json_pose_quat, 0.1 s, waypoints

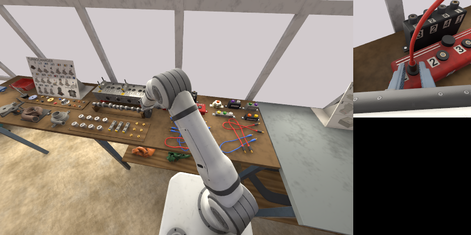R 634 349 74, 76 -32 -57, -39 -92 1, 27. Base. Head 10 50. Camera 1 164 672, 63 11 -77, 17 -98 0
{"arm": {"position": [0.634, 0.349, 0.074], "rotation": [0.095, 0.868, -0.174, 0.456], "gripper": 0.027}, "base": [0.000, 0.000, 0.000], "head": [0.175, 0.872]}

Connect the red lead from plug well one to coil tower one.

{"arm": {"position": [0.602, 0.356, 0.099], "rotation": [0.095, 0.869, -0.170, 0.456], "gripper": 0.030}, "base": [0.000, 0.000, -0.001], "head": [0.173, 0.872]}
